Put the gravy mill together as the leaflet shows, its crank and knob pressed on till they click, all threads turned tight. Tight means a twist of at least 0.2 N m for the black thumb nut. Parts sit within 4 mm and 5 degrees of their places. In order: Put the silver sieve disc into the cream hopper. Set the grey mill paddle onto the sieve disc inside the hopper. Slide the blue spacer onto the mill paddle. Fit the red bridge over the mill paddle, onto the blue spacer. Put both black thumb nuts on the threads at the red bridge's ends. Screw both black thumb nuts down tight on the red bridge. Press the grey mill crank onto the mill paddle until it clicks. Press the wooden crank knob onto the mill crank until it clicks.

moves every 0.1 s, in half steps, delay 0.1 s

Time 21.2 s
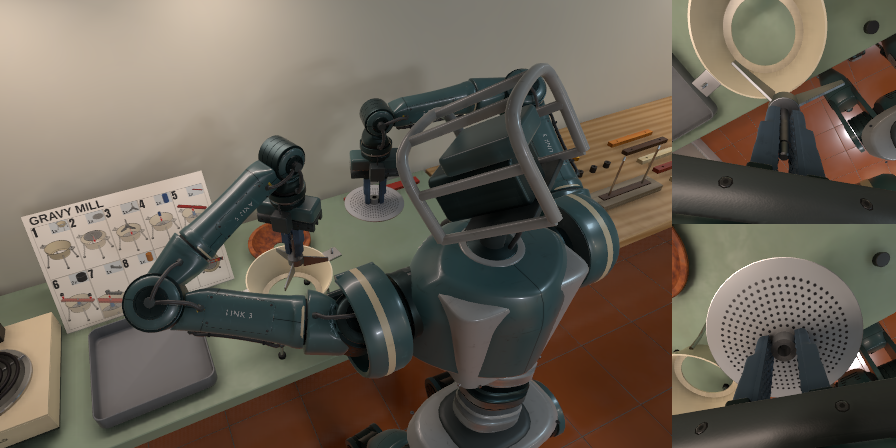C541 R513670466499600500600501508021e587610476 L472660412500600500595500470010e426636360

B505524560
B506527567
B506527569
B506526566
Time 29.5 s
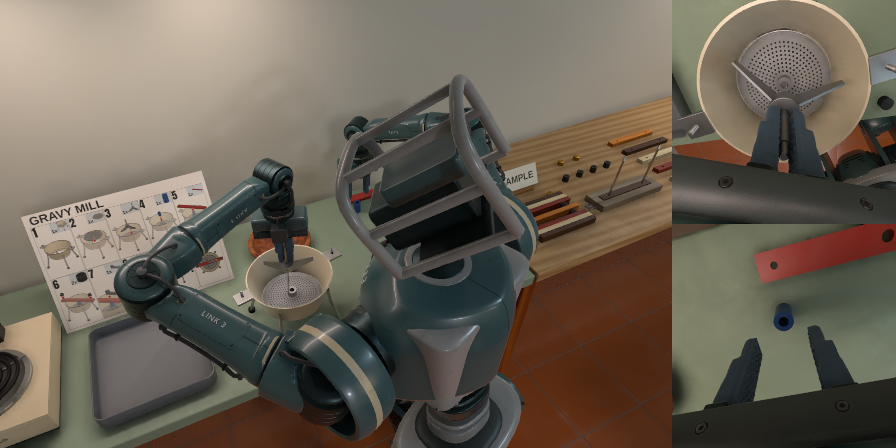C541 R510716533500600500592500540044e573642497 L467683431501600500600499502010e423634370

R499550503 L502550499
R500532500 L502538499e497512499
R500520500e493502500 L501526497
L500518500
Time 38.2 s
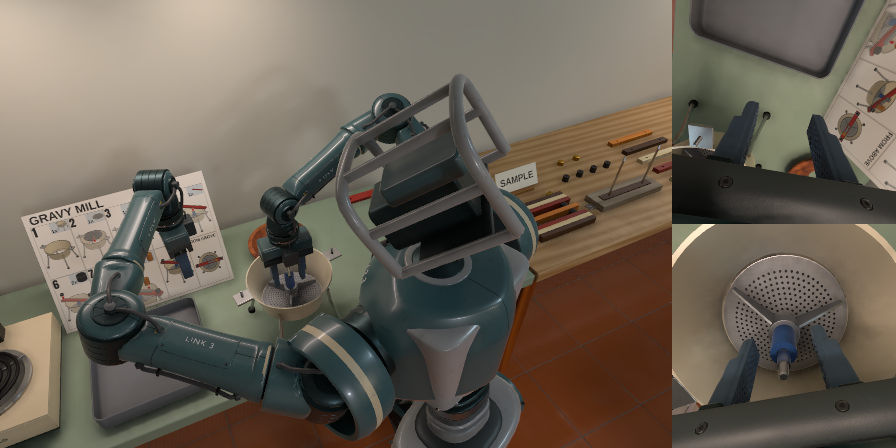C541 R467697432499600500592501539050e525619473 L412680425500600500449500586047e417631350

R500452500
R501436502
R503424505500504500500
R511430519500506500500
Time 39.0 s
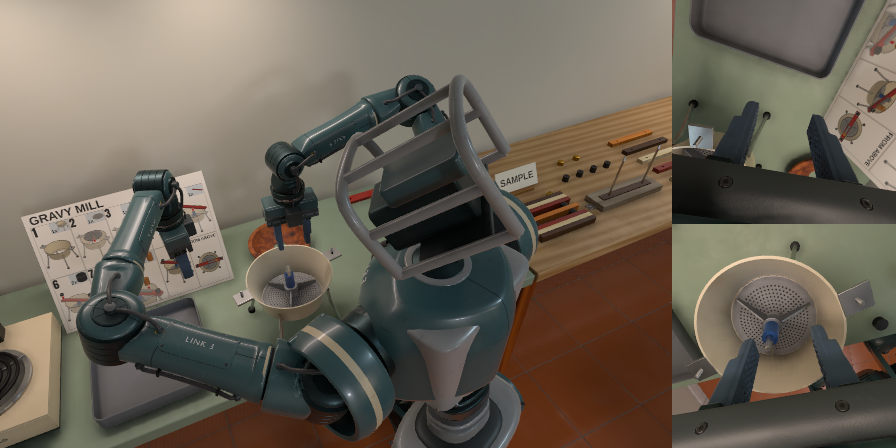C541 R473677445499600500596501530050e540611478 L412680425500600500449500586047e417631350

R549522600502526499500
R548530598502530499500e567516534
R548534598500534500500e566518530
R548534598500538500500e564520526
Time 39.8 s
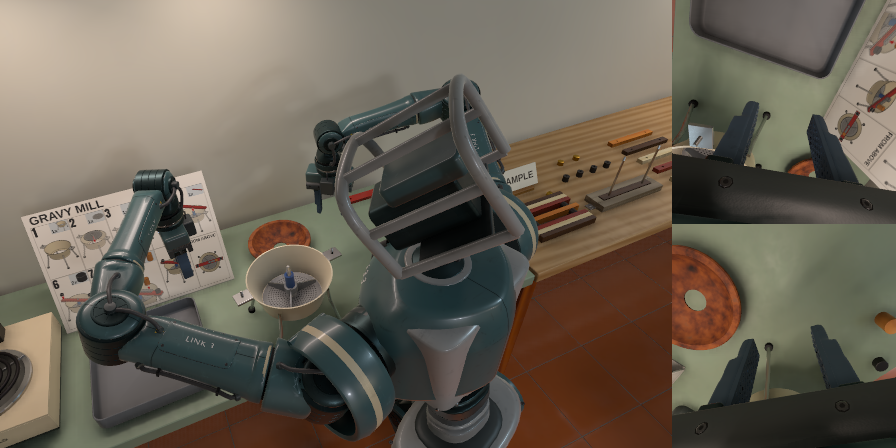C541 R494691486499600500597501474050e567621491 L412680425500600500449500586047e417631350

R548538595500552500500e540522509
R547538597502552499500e538530510
R545534595500550500500e535540512
R547536597500546500500
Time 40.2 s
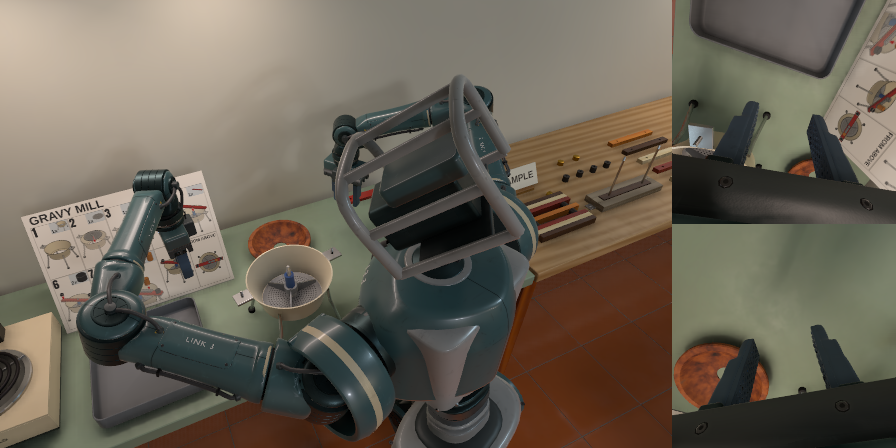C541 R504699506499600500580500440050e576628494 L412680425500600500449500586047e417631350

R549534597500544500500
R547532597500540500500e516538509
R547532597500534500500e515540507
R548530598500530500500e502530506
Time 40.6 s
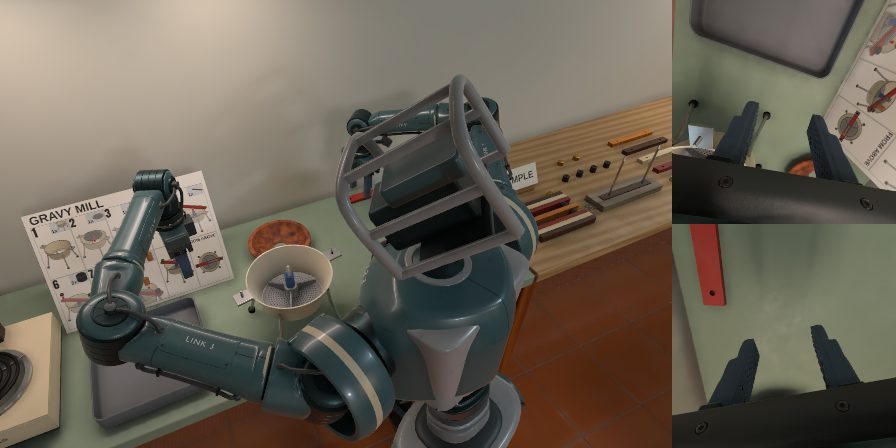C541 R514706527500600499559500420050e580636495 L412680425500600500449500586047e417631350

R548528598502526499500e493522505
R544524593502522499500e483518504
R543522587501518502500
R536518574501512502500
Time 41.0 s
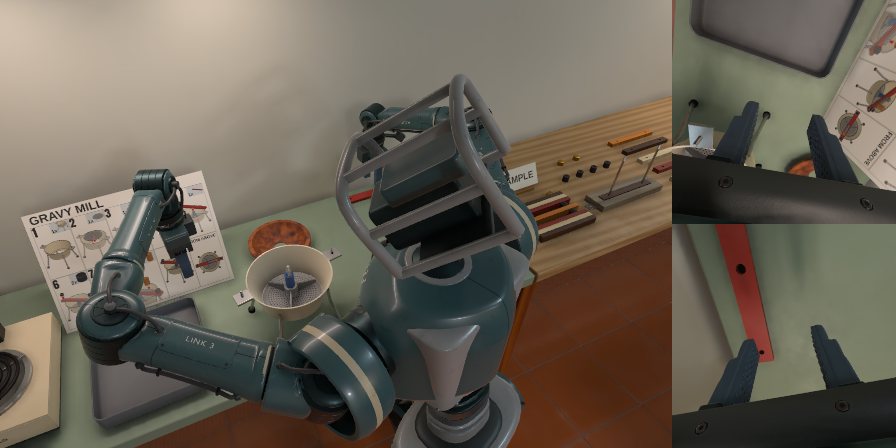C541 R523711545500600500546500411050e578640496 L412680425500600500449500586047e417631350

R527514557500508500500
R516508538502506499500
R510506522
R506502513
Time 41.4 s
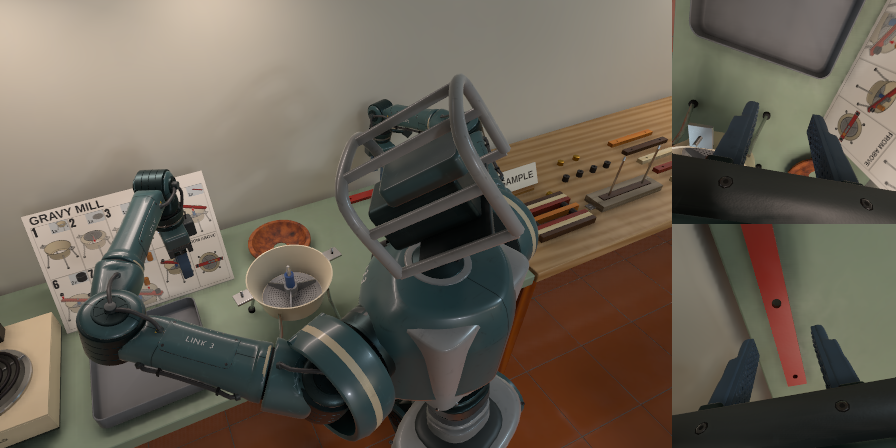C541 R528714556500600500540500408050e573644497 L412680425500600500449500586047e417631350

hold
R498500501500500500500
hold
R500500500
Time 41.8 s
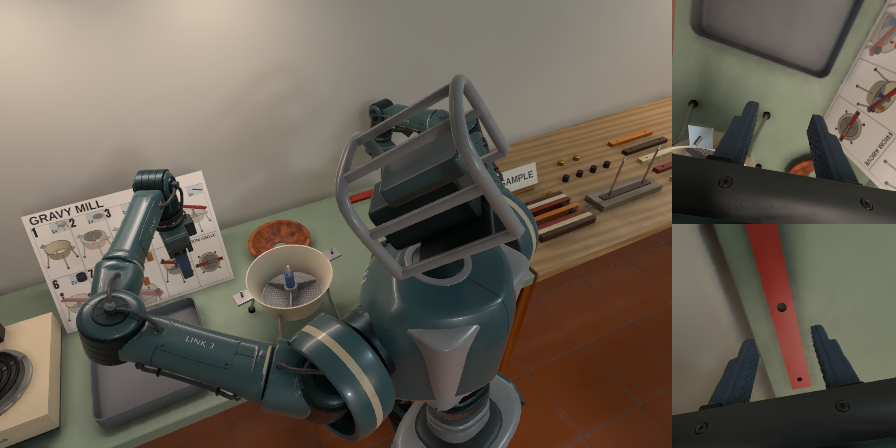C541 R529714557500600500540500408050e572645497 L412680425500600500449500586047e417631350

R503508501
R508520504
R512538507
R513556505
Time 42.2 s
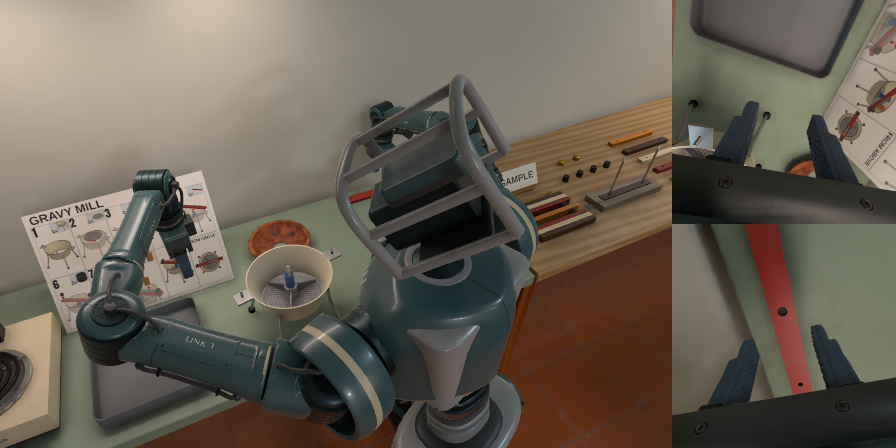C541 R530718558500600500540500408050e572647497 L412680425500600500449500586047e417631350

R509564503
R504556502
R500542500
R500526500
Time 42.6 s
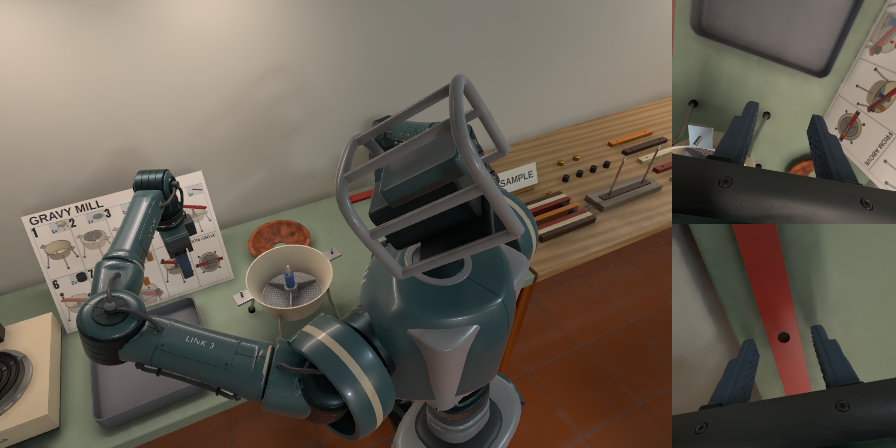C541 R532730558500600500540500408050e570653498 L412680425500600500449500586047e417631350

R500514500
hold
hold
hold
R501498502500500500473
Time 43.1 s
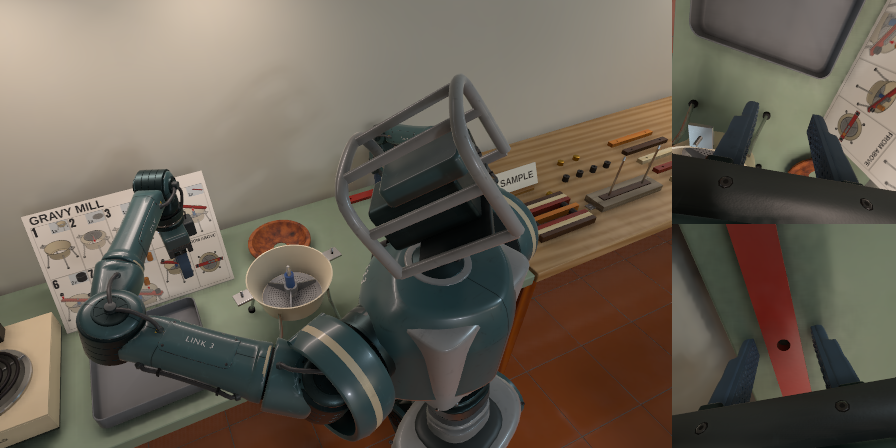C541 R532731558500600500540500408050e570654498 L412680425500600500449500586047e417631350

hold
R500500500
hold
hold
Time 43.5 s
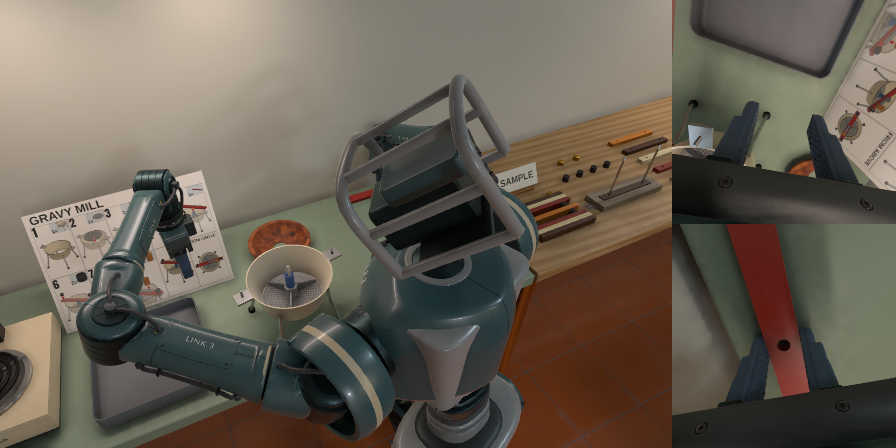C541 R532731558500600500540500408030e570654498 L412680425500600500449500586047e417631350

hold
R500494500
R500482500500500500490
R498466494
R496458483
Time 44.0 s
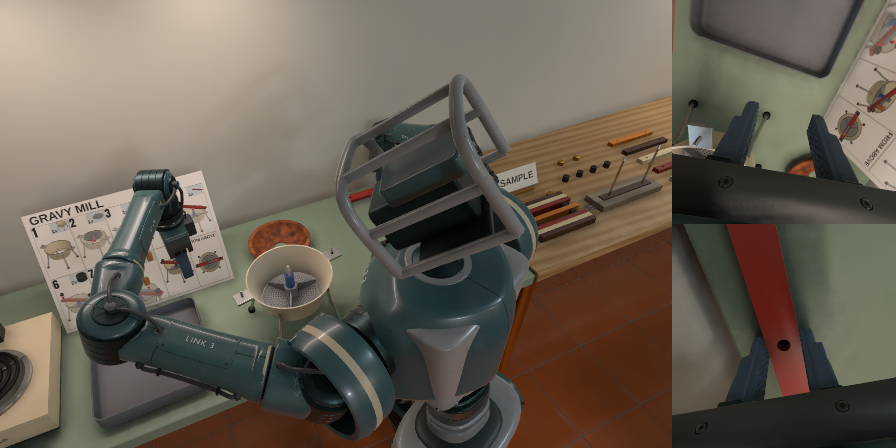C541 R532728558500600500540500408030e571652498 L412680425500600500449500586047e417631350

R489452466
R480448446
R474444426e545452491
R471442415500498500500
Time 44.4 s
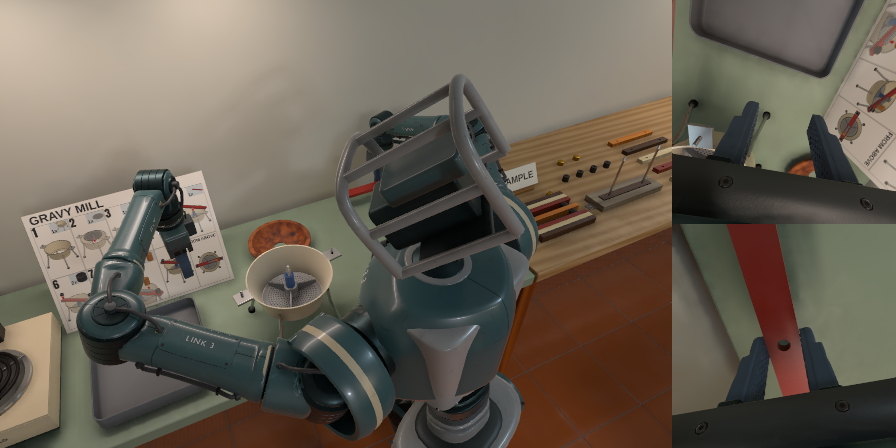C541 R528718547500600501540501408030e580643497 L412680425500600500449500586047e417631350

R470444409
R467446406498496501500
R467448406
R466448407499496498500
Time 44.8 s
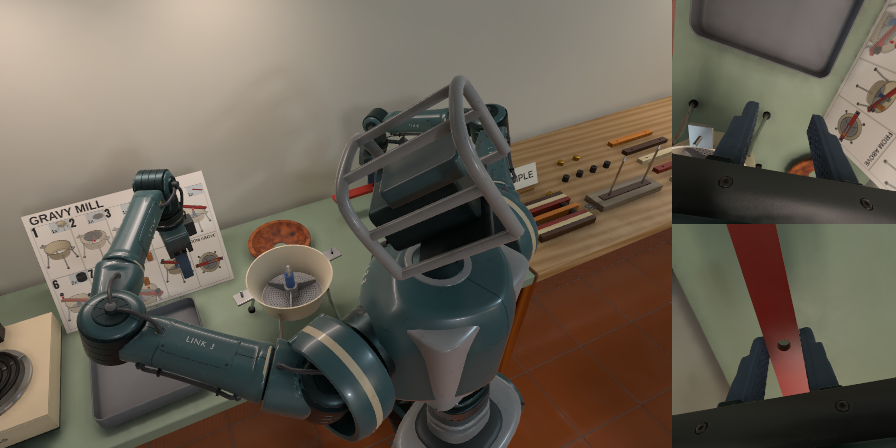C541 R521706528499600501542501409030e587637494 L412680425500600500449500586047e418631350

R465448406499496498500
R466450404e495468493
R466450404498496501500
R466450404498494501500
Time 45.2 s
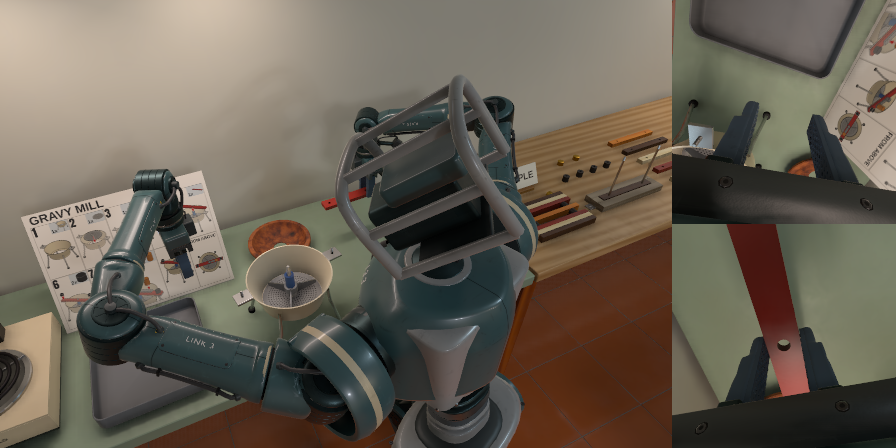C541 R515697510500600501544501410030e587633493 L412680425500600500449500586047e418631350

R465452403499494498500
R465454403499494498500
R464458401
R464460401498496501500e459460489
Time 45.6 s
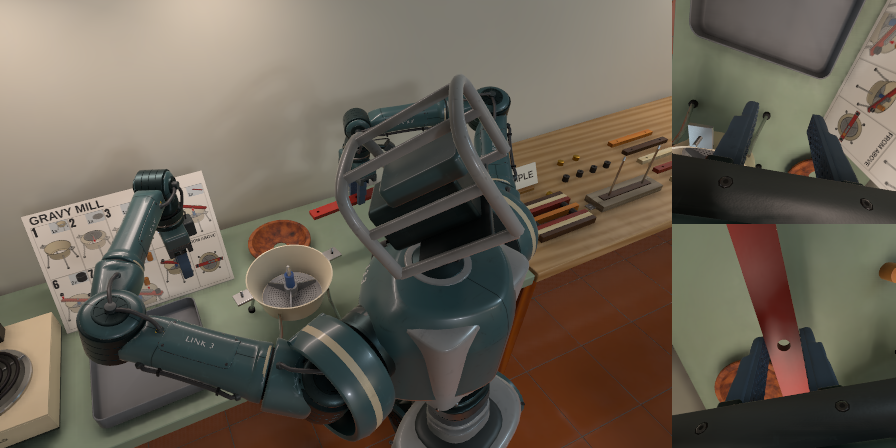C541 R506686487500600500548500412030e581625492 L412680425500600500449500586047e417631350

R464462401500494500500
R466466400500494500500
R464472398
R463478397498496501500e435462476
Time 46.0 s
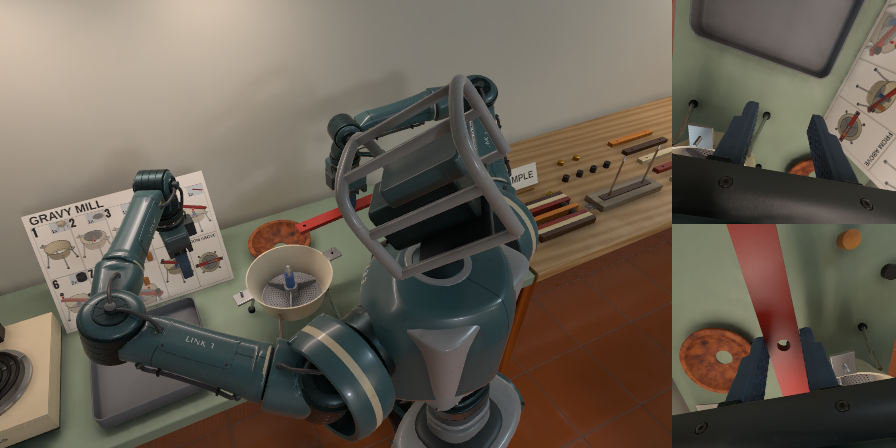C541 R499679466500600501551500414030e569616489 L412680425500600500449500586047e417631350

R462484395498496501500e430462472
R462490395500496500500e425466469
R462494395500496500500e422470464
R462498395e420472458
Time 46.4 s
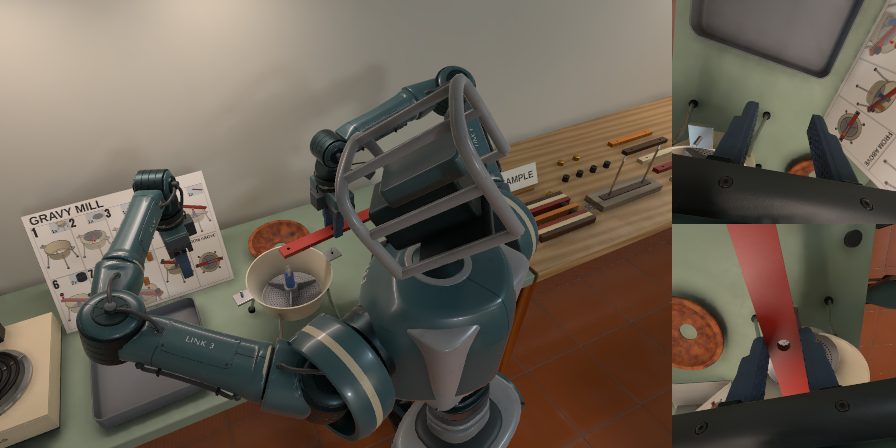C541 R491676444500600501553501415030e554609482 L412680425500600500449500586047e417631350

R463500399498498501500e422476454
R466502407e430482454
R473504424e442488457
R479504441e457492466
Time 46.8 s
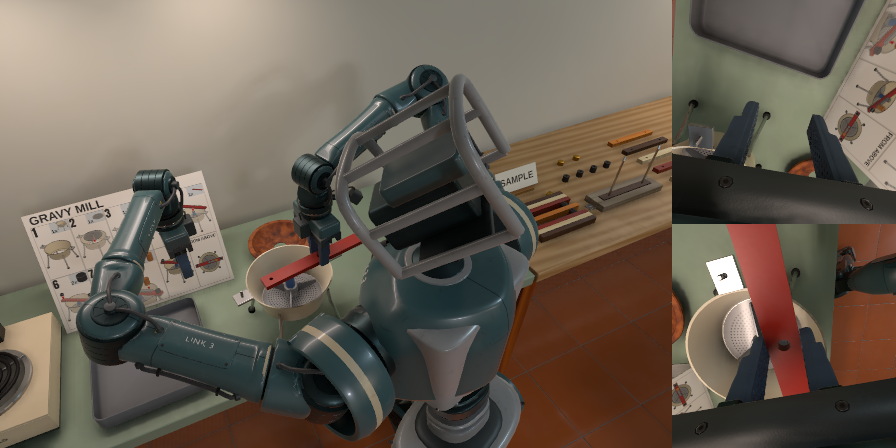C541 R484677424500600501554501416030e539605472 L412680425500600500449500586047e417631350

R486502461e471496476
R491500477500498500500e483498485
R497500488e490500492
Re496500498
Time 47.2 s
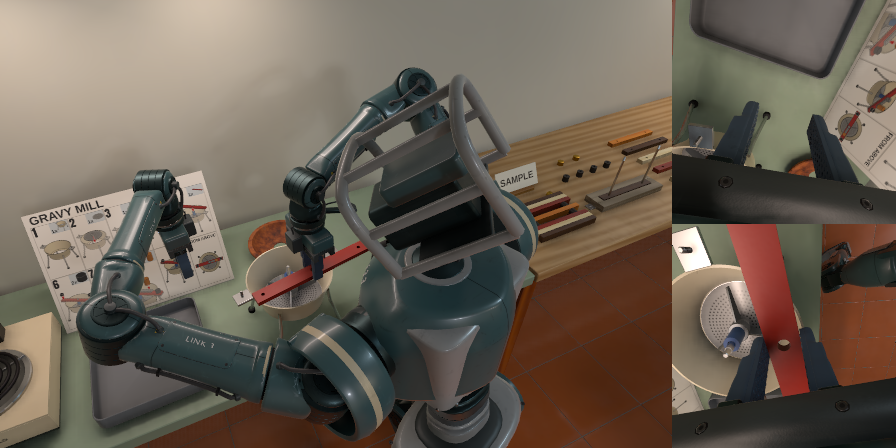C541 R482677418500600501555501416030e534604468 L412680425500600500449500586047e417631350

hold
R500498500
hold
R495498503
R488500511
R479502522498500501500
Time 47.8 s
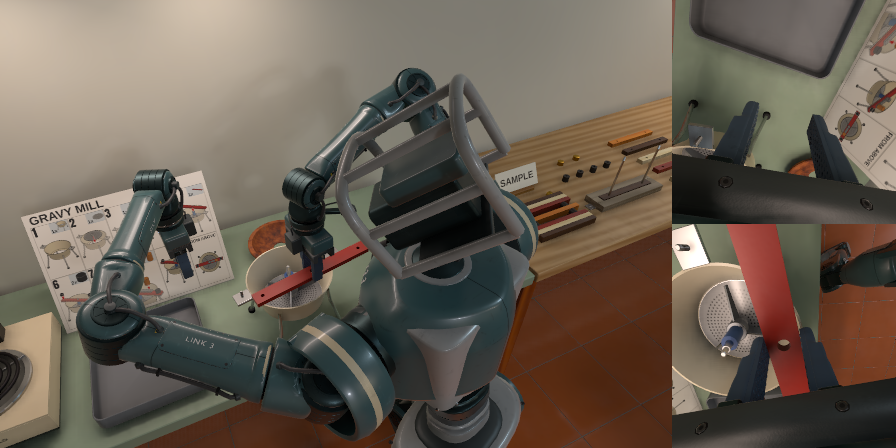C541 R481677418500600501555501416030e533605468 L412680425500600500449500586047e417631350

R467502533
R457504539498500501500
R453508542498500501500
R458514538
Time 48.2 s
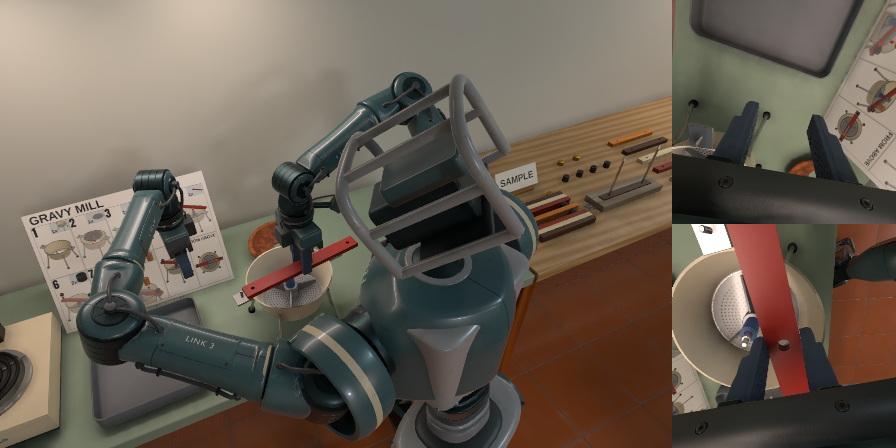C541 R474678425499600499555500416030e532609471 L412680425500600500449500586047e417631350

R467518533499502503500
R477520523
R485520513498500501500
R493520505e494506499
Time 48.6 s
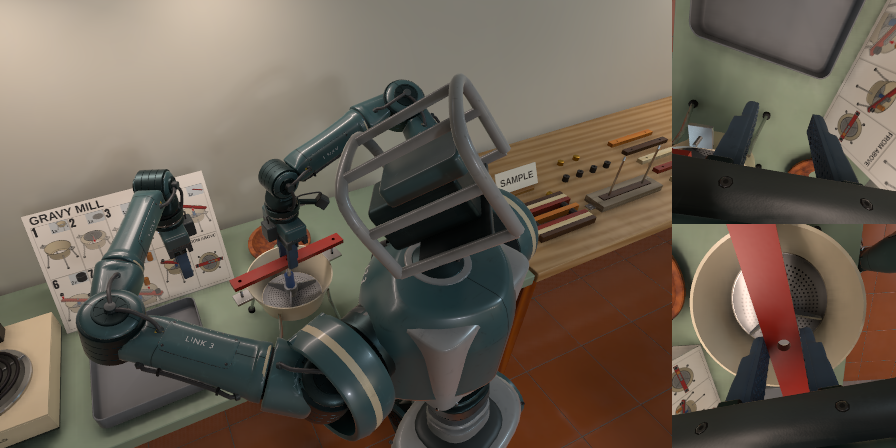C541 R467682432498600499554500416030e529613472 L412680425500600500449500586047e417631350

R498516501
R500512500
R500510500
R500508500
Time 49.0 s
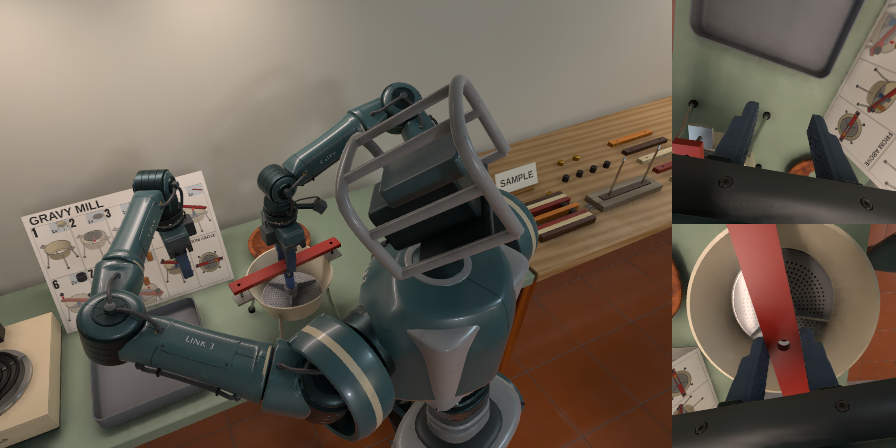C541 R467686432498600498554499416030e529614472 L412680425500600500449500586047e417631350

hold
hold
hold
R502500499
R502500499502500499500
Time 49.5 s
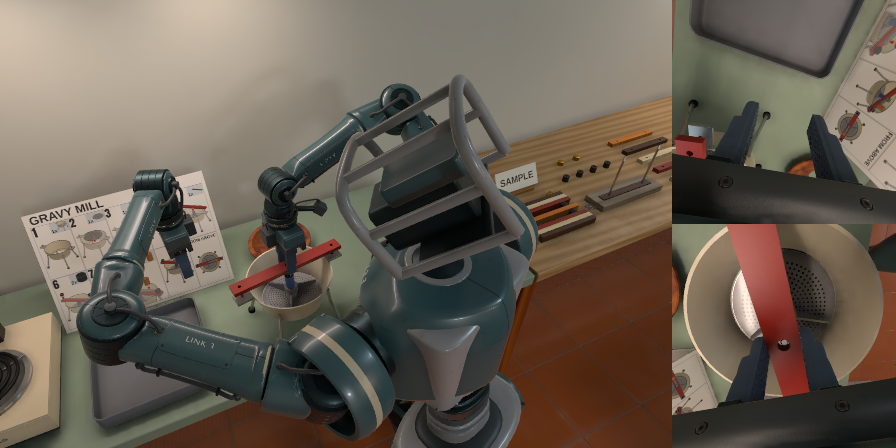C541 R467687432498600498554499416030e529614472 L412680425500600500449500586047e417631350

R502504499
R500506500
R500510500
R500510500
